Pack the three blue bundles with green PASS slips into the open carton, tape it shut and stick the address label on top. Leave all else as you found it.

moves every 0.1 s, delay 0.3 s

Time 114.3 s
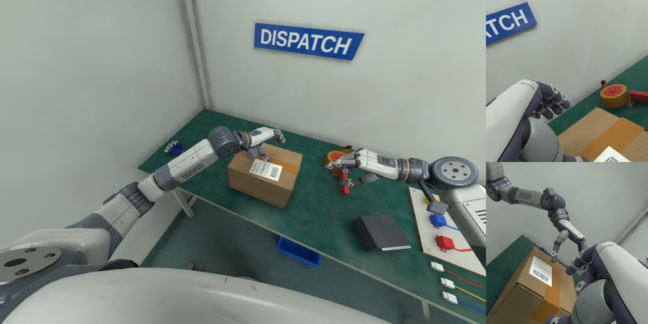C550 R573601319448582524425442534041t515508624i515585626m506544574r490540566l479539559e630595225 L526606353553584510438547437072t515496624i521409625m504410626r487409622l473408608e415605298

L453492520
L452493521
L449495523
L449496523
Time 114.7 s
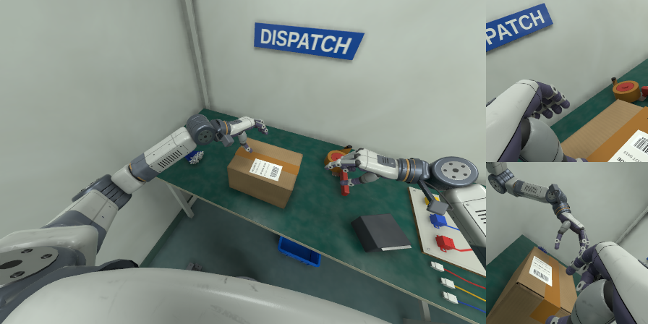C550 R573601319448582524425442534041t515508624i515585626m506544574r490540566l479539559e630595225 L509601361553584510438547437073t515497624i521409625m504409626r487409622l473408608e401596297

L456498520
L467499515
L482500509
hold
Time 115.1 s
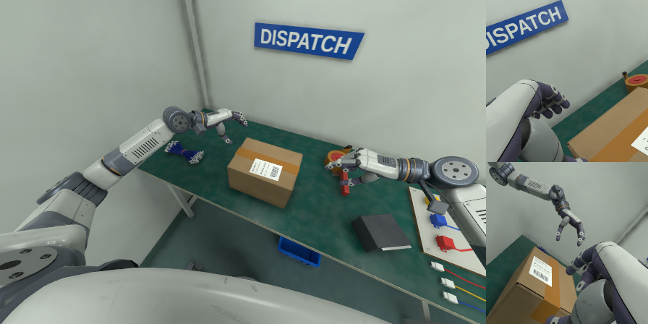C550 R573601319448582524425442534041t515508624i515585626m506544574r490540566l479539559e630595225 L490599369553584510438547437073t515497624i521409625m504409626r487409622l473408608e392590293

L500500500
hold
hold
hold
